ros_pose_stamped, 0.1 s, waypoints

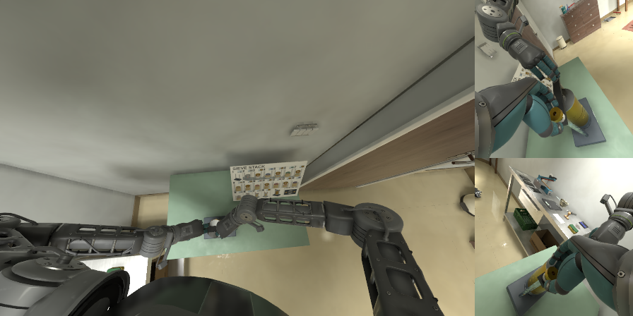R 168 44 1066, -1 1 -100, -76 66 2, 34, tips 15 23 124, 24 71 126, 6 72 125, -10 40 66. L 126 171 1066, 0 0 -100, -53 85 0, 34, tips 15 -22 124, 24 -71 125, 6 -72 126, -10 -40 66. Base. Head 14 69. Camera 214 14 1847, 35 9 -93, 25 -97 0
right_pose: {position: {x: 0.1681, y: 0.0442, z: 1.0661}, orientation: {x: 0.415, y: -0.910, z: -0.008, w: 0.004}}
right_gripper: {position: 0.0338}
right_thumb: {thumb_x: 0.0150, thumb_y: 0.0227, thumb_z: 0.1245}
right_index: {index_x: 0.0237, index_y: 0.0714, index_z: 0.1256}
right_middle: {middle_x: 0.0061, middle_y: 0.0717, middle_z: 0.1253}
right_ring: {ring_x: -0.0097, ring_y: 0.0402, ring_z: 0.0661}
left_pose: {position: {x: 0.1258, y: 0.1707, z: 1.0657}, orientation: {x: -0.278, y: 0.961, z: 0.001, w: 0.002}}
left_gripper: {position: 0.0343}
left_thumb: {thumb_x: 0.0148, thumb_y: -0.0223, thumb_z: 0.1242}
left_index: {index_x: 0.0236, index_y: -0.0714, index_z: 0.1249}
left_middle: {middle_x: 0.0060, middle_y: -0.0717, middle_z: 0.1257}
left_ring: {ring_x: -0.0099, ring_y: -0.0399, ring_z: 0.0657}
base: {forward: 0.0000, left: 0.0000, turn_left: 0.000}
head: {pan: 0.248, tilt: 1.200}

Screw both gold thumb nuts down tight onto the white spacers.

right_pose: {position: {x: 0.1680, y: 0.0451, z: 1.0656}, orientation: {x: 0.664, y: -0.747, z: -0.013, w: 0.004}}
right_gripper: {position: 0.0336}
right_thumb: {thumb_x: 0.0148, thumb_y: 0.0225, thumb_z: 0.1244}
right_index: {index_x: 0.0237, index_y: 0.0705, index_z: 0.1256}
right_middle: {middle_x: 0.0054, middle_y: 0.0708, middle_z: 0.1252}
right_ring: {ring_x: -0.0097, ring_y: 0.0402, ring_z: 0.0662}
left_pose: {position: {x: 0.1247, y: 0.1699, z: 1.0658}, orientation: {x: -0.548, y: 0.836, z: -0.003, w: 0.003}}
left_gripper: {position: 0.0335}
left_thumb: {thumb_x: 0.0146, thumb_y: -0.0221, thumb_z: 0.1242}
left_index: {index_x: 0.0245, index_y: -0.0716, index_z: 0.1259}
left_middle: {middle_x: 0.0059, middle_y: -0.0708, middle_z: 0.1256}
left_ring: {ring_x: -0.0095, ring_y: -0.0401, ring_z: 0.0650}
base: {forward: -0.0003, left: 0.0008, turn_left: 0.000}
head: {pan: 0.245, tilt: 1.200}
